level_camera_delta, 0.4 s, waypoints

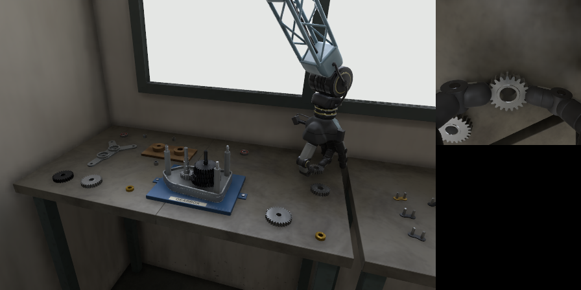R 305 450 775, 2 100 2, 79 -3 61, 35, tips 0 -30 158, 30 101 174, 0 28 159, -30 99 174. Camera 463, 0 43 90, 100 -1 0

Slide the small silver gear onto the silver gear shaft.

R485481496499500501486t500507497i500495502m500489496r500496502
